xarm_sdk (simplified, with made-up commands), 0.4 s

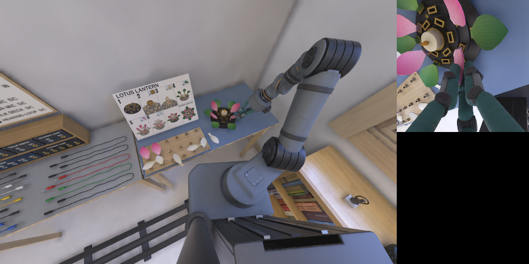R 470 -114 89, 11 41 -90, 37 -86 -35, 8. Base. Head -4 61. Camera 5 164 759, 48 -3 -87, -7 -100 0
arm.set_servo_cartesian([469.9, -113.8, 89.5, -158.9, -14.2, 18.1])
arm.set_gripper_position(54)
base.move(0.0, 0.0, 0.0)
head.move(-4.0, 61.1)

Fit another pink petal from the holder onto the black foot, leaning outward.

arm.set_servo_cartesian([469.7, -113.8, 82.0, -159.0, -14.1, 18.2])
arm.set_gripper_position(1)
head.move(-4.2, 61.0)
